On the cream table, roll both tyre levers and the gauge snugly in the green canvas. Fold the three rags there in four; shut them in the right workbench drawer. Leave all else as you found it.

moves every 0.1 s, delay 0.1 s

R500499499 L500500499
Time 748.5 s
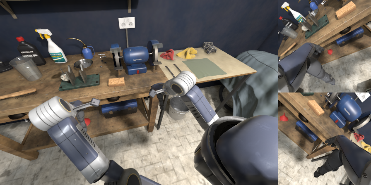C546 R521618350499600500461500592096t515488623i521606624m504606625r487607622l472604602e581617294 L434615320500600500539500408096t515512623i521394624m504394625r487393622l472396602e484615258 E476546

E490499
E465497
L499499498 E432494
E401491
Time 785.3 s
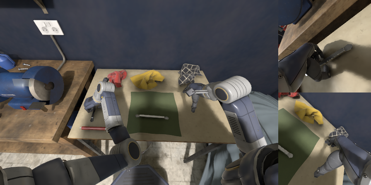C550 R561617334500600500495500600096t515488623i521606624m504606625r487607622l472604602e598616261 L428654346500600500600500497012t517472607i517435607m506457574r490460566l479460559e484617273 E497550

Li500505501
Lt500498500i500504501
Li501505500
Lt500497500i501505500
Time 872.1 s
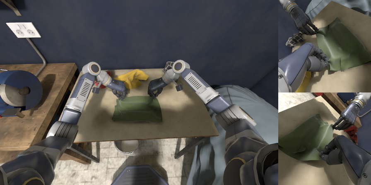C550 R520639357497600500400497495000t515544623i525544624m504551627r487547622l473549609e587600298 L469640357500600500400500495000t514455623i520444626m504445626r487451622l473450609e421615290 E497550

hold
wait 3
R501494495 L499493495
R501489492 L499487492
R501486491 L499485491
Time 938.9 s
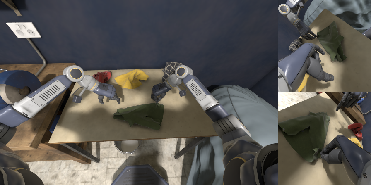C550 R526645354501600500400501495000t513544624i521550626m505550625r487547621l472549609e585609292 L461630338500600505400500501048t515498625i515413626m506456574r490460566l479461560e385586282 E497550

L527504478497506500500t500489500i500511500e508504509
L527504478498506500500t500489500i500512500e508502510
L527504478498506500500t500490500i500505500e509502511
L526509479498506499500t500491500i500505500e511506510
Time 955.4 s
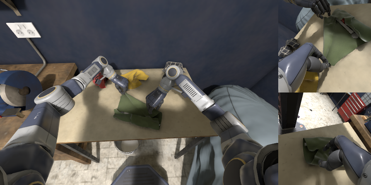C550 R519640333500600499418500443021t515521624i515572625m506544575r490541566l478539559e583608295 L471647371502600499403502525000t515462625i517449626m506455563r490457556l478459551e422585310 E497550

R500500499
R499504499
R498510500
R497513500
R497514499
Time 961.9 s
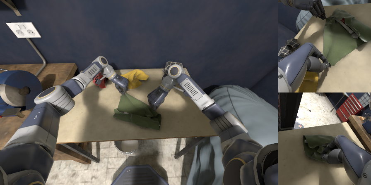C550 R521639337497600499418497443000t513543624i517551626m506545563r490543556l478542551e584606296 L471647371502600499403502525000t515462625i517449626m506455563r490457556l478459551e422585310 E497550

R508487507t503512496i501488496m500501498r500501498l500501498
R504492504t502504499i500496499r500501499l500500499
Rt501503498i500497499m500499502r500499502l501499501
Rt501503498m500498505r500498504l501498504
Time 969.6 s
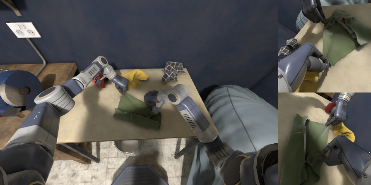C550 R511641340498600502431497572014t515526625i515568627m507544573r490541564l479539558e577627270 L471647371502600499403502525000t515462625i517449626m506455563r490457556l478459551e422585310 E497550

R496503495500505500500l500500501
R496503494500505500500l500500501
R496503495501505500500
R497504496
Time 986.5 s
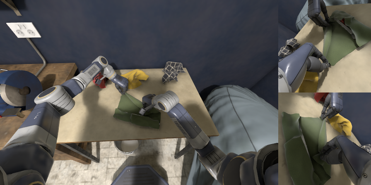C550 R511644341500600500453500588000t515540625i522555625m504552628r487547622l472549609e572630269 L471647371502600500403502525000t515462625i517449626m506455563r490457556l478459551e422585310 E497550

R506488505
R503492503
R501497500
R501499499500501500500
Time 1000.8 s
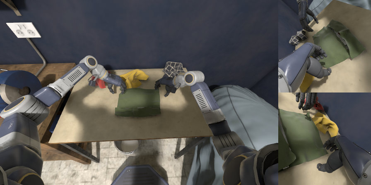C550 R534637365488599506430487570059t515510624i521584625m504585626r487584622l472587609e584619279 L463637364501600500400501497041t515481625i521427626m504424625r488426622l472424609e401586299 E497550

R509497484502483503500 L499497486500499500500t500496499i500503499e490499493
R509497483501483502500 L498497486t500501500i500499500
R509497484501483502500 L498496486t500501500m500501500
R508497484502482503500 L499496486
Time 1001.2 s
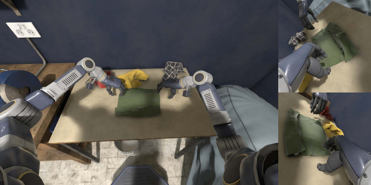C550 R537636358483598505415483549059t515510624i521584625m504585626r487584622l472587609e587619277 L462635358501600500400501496037t515479624i521428625m504426626r488426622l472424609e396586295 E497550

R509497484502482503500e507494500 L499496486
R509497484502483503500e508493501 L498496486
R508497484502483503500 L498496486
R508497484502483502500 L499497487500499500500
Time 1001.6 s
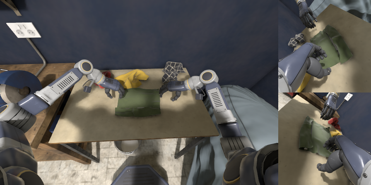C550 R541635350477597503405477521059t515510624i521584625m504585626r487584622l472587609e590617276 L462634352501600500400501496038t515480624i521427625m504427626r488426622l472424609e392587291 E497550

R508497484502483502500 L499496487
R508497484502483503500 L498496486
R507497487501486502500 L498497489
R504498493500493501500 L500498494
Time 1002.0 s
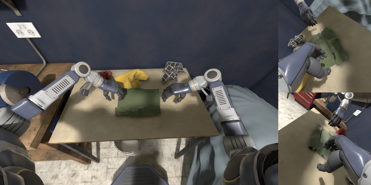C550 R544634345474596501404474500059t515510624i521584625m504585626r487584622l472587609e591616277 L461633348501600501400501495038t515480624i521427625m504427626r488426622l472424609e389588288 E497550

hold
hold
hold
R495503498500500505500
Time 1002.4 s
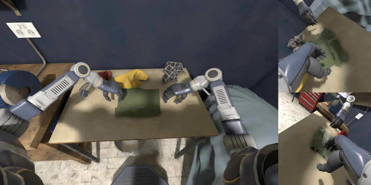C550 R544634344472596500404472499059t515510624i521584625m504585626r487584622l472587609e591615277 L461633347501600500400501495038t515480624i521427625m504427626r488426622l472424609e389588287 E497550

R491506496500499510500
R490508496499499512500 L500500499500500501500
R491508497499499512500
R491508497500499512500 L500499499500500500500
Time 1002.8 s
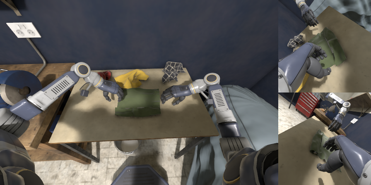C550 R539637343456590499410456497059t515510624i521584625m504585626r487584622l472587609e587619275 L461633347500600500400500495038t515480624i521427625m504427626r488426622l472424609e389587288 E497550

R490507497500499512500
R490507497499499512500
R491508496499499512500
R491508496499499512500
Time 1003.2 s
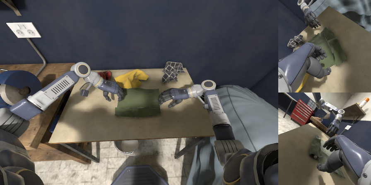C550 R535640342442581497419442497059t515510624i521584625m504585626r487584622l472587609e583623274 L461633347500600500400500495038t515480624i521427625m504427626r488426622l472424609e389587288 E497550

R490508497500499511500 L500500499
R489506498500500506500
R488503498500500502500e498501499
R488501498
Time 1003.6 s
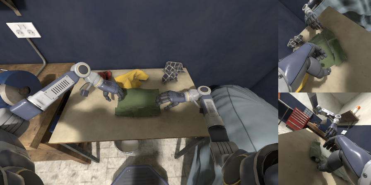C550 R529643342434575497425433496059t515510624i521584625m504585626r487584622l472587609e580625273 L461633347500600500400500495038t515480624i521427625m504427626r488426622l472424609e389587288 E497550

R488501498
R490501498
R492500498
R493500499
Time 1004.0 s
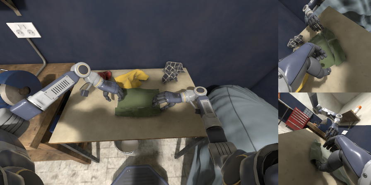C550 R526643341434575497425433496060t515510624i521584625m504585626r487584622l472587609e579625272 L461633347500600500400500495038t515480624i521427625m504427626r488426622l472424609e389587288 E497550

R494500499
R494499499
R494499498
R494499498
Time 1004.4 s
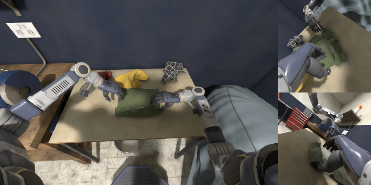C550 R523643341434575497425434496060t515510624i521584625m504585626r487584622l472587609e578626272 L461633347500600500400500495038t515480624i521427625m504427626r488426622l472424609e389587288 E497550

R494500498
R493500499
R493499499t501500500
R494499499
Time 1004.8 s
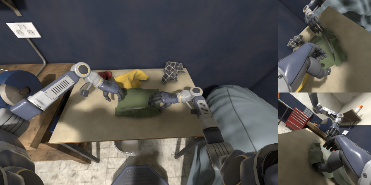C550 R520643341434575497425434496060t515509624i521584625m504585626r487584622l472587609e577626272 L461633347500600500400500495038t515480624i521427625m504427626r488426622l472424609e389587288 E497550

R494499498
R494499498
R493500499
R493500499
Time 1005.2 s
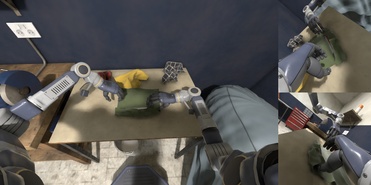C550 R517643341434575497425434496060t515509624i521584625m504585626r487584622l472587609e576627272 L461633347500600500400500495038t515480624i521427625m504427626r488426622l472424609e389587288 E497550

R494499498
R494499498t500500501
R494500499
R496500499
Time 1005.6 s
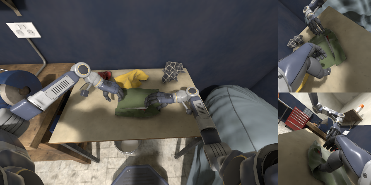C550 R514643341434575497425434496060t515509625i521584625m504585626r487584622l472587609e575627272 L461633347500600500400500495038t515480624i521427625m504427626r488426622l472424609e389587288 E497550

hold
Rt500500499
hold
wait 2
R502499499t500505500i500496500m500496500r500496500l500495500 L500501498500497500500t500496500i500504500m500505500r500505500l500504500
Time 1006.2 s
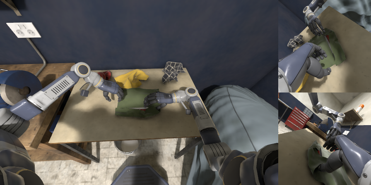C550 R514643341434575497425433496060t515509624i521584625m504585626r487584622l472587609e575627272 L461633347500600500400500495038t515480624i521427625m504427626r488426622l472424609e389587288 E497550

R503500499t500506500i500495500m500495500r500495500l500494500 L501502498500494500500t500495500l500505500
R503500499i500495500m500495500l500495500 L501503497500493500500i500505500m500506500r500505500l500505500e496500495
R503500499t500504500i500495500m500495500r500495500l500495500 L501504497500493500500t500496500i500505500m500506500r500505500l500505500
R503500500t500504500i500495500m500495500r500495500l500495500 L501504497500493500500t500496500i500505500m500506500r500505500l500505500
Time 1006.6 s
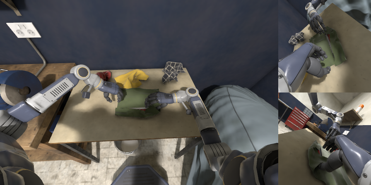C550 R515643341434575497425433496049t515515624i521579625m504579626r487579622l472580609e575627272 L461634347500600500401500485027t515475624i521433625m504433626r488432622l472430609e388588285 E497550

R503500500i500495500m500495500r500494499l500495500 L501503497500493500500t500496500i500505500m500506500r500505500l500505500
R503500499t500504500i500495500m500495500r500494499l500495500 L501503497500494500500t500496500i500505500m500506500r500506500l500505500
R504500499t499504500i500495500m500494500r500494500l500495500 L501503498500494500500t500496500i500505500m500506500r500505500l501505500
R504501499i500495500m500494500l500495500 L501503498500493500500t500496500i500505500m500506500r500506500l501505500
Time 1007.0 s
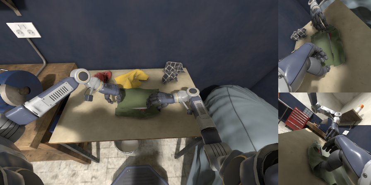C550 R517644341434575497425433496038t515519624i521572625m504572626r487571621l472573609e576627272 L462636346500600500403500475015t515470624i521439625m504441626r488439622l472437609e387589283 E497550

R503501500t500504500i500495500m500494500r500495500l500495500 L501503497501493500500t500496500i500505500m500506500r500506500l500505500
R503500500t500504500i500495500m500494500r500495500l500495500 L501504497501493500500t500495500i500505500m500506500r500506500l500505500
R503500499t500504500i500495500m500494500r500495500l500495500 L500504497500493500500t500495500i500505500m500505499r500506500l500505500
R503500499t500504500i500495500m500494500r500495500l500495500 L500503497500493500500t500495500i500505500l500505500e498499498
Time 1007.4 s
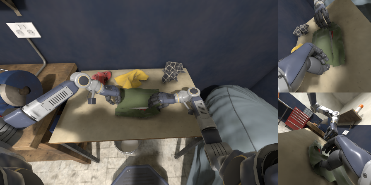C550 R518644341434575497425433496025t515524624i521565625m504564626r487565622l472566609e576627272 L462638345500600500407500464002t515464624i521446626m504449625r488447622l472444609e386590281 E497550

R503500500t500504500i500495500m500494500r500495500l500495500 L501503498500493500500t500495500i500505500l500504500
R503500500t500504500i500495500m500494500r500495500l500495500 L501503498500494500500t500495500
R503500499t500505500i500495500m500494500r500495500l501495500 L501503497500494500500t500495500
R503500499t500505500i500495500m500494500r500495500l501495500 L501504497500493500500t500494498i499504498m500502499
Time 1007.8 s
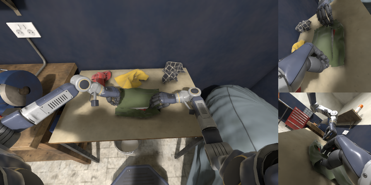C550 R519644341434575497425433496015t515528624i521560625m504557626r487559622l472561609e576627272 L462639344500600500410500456000t515460625i521448626m504449625r488449622l472447609e384590279 E497550

R503500499t500505500i500495500m500494499r500494500l500495500 L501504497500493500500t501488495i499508497m500503499
R503500500t500505500i500494500m500494499r500494500l500495500 L501503497500493500500t501488495m500503499
R503500500t500505500i500494500m500494500r500494500l500495500 L501502498500494500500t501496499i500503499m500501500
R502500499t500505500i500494499r500494500l500495500e504497501 L501502498500496500500t501498499
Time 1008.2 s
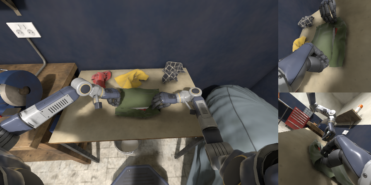C550 R521645342434575497425433496001t515535624i521553626m504549626r487551622l472554609e577626273 L463641344500600500416500446000t515458624i521449626m504451625r488449622l472447609e384591278 E497550

Rt500505500i500494499m500496500r500495500l500495500
Rt500505500i500495499l500496500
Rt500506500
Rt500507500
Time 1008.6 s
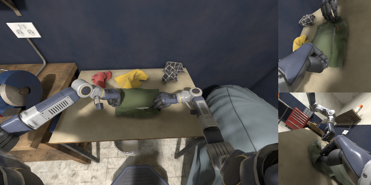C550 R521645342434575497425433496000t515537626i522550626m504547626r487547622l472549609e578626273 L463642344500600500416500445000t515459624i521449626m504451625r488449622l472447609e384592277 E497550

Rt500505499i499497499
Rt501513495i499493497m500496498
Rt502521491i498488495m500494496
Rt503526489i498486494m501493496
hold
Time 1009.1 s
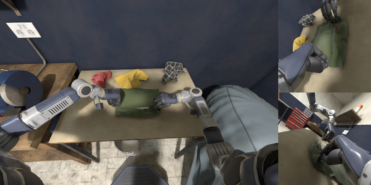C550 R521645342434575497425433496000t514539625i519550625m503547625r487547622l472549609e578626273 L463642344500600500416500446000t515459624i521449626m504451625r488449622l472447609e384592277 E497550

Rt503524490
hold
L500500499
L501504497t500497499
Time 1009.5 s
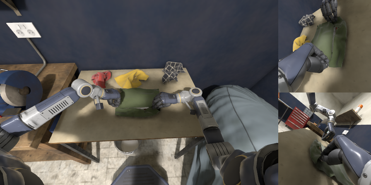C550 R521645342434575497425433496000t514539625i517550625m505547625r487547622l472549609e578626273 L463642344500600500416500446000t515459624i521449626m504451625r488449622l472447609e384592277 E497550

L502509494
L502511493e500503497
L502511493
L501508495t501496499
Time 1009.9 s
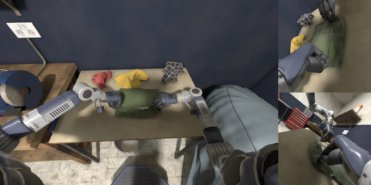C550 R521645342434575497425433496000t514539625i517550625m505547625r487547622l472549609e578626273 L464647341500600500416500446000t515459624i521449626m504451625r488449622l472447609e384593276 E497550

L501505498
L500504499
L500504499
L500504499
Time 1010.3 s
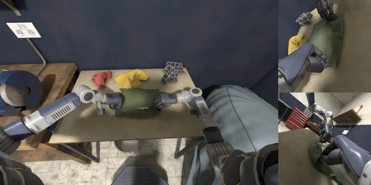C550 R521645342434575497425433496000t514539625i517550625m505547625r487547622l472549609e578626273 L464649341500600500416500446000t515459624i521449626m504451625r488449622l472447609e384595275 E497550

L500503499
L500502499t501493498i499506498m500502500r500504500l500504500
Lt502485495i499510497m500504499
Lt503479491i498513494m501506497
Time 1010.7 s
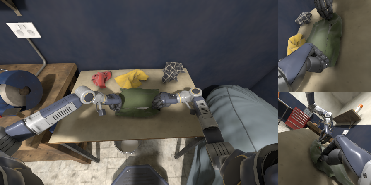C550 R521645342434575497425433496000t514539625i517550625m505547625r487547622l472549609e578626273 L464650341500600500416500446000t514457624i521450626m504452625r488452622l472450609e385595275 E497550

Lm501505497
Li499513495
hold
hold
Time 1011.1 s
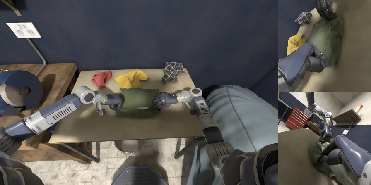C550 R521645342434575497425433496000t514539625i517550625m505547625r487547622l472549609e578626273 L464650341500600500416500446000t514456623i521450626m504452625r488453622l472451609e385595275 E497550

R504499500 L500500500
R508498502 Lt503481492
R510498503 L500499500
R509498502
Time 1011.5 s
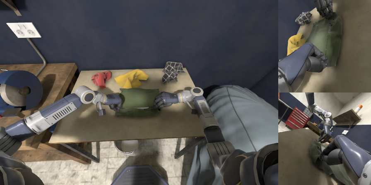C550 R524645342434575497425433496000t514539625i517550625m505547625r487547622l472549609e578625274 L464650341500600500416500446000t514456623i521450625m504452625r488453622l472451609e385595275 E497550

R509498502 L500500500
R510498502 L500500500
R510498502 L500499500
R509498502 L500499501
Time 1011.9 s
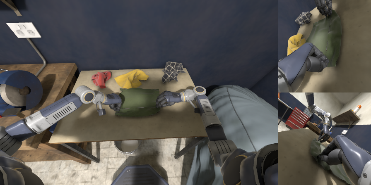C550 R528644344434575497425433496000t514539625i517550625m505547625r487547622l472549609e580624275 L464650342500600500416500446000t514456623i521450625m504452625r488453622l472451609e385595275 E497550

R506499503 L500499503
R503501504 L500500504
R501502504 L500500504
R501501504 L500499504
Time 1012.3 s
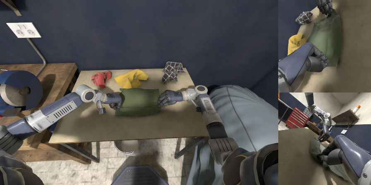C550 R529645346433575497425433496000t514539625i517550625m505547625r487547622l472549609e580623277 L464650344500600500416500446000t514456623i521450625m504452625r488453622l472451609e385595277 E497550

R502501504 L499499504
R502501504 L499500504
R502501504 L500500504
R502501504 L500499504
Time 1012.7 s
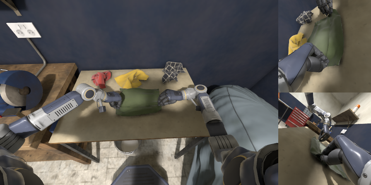C550 R530645348434575497425433496000t514539625i517550625m505547625r487547622l472549609e581622279 L463650346500600500416500446000t514456623i521450625m504452625r488453622l472451609e386595278 E497550

R502501504 L499499505
R502501504 L500500505
R501501504 L500500504
R501501503 L499499503
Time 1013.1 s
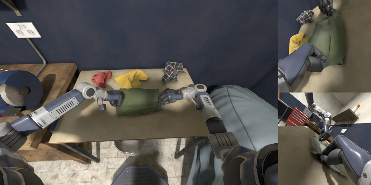C550 R531646350434575497425433496000t514539625i517550625m505547625r487547622l472549609e581620281 L463650348500600500416500446000t514456623i521450625m504452625r488453622l472451609e387595279 E497550

R501500502 L499499502
hold
hold
hold
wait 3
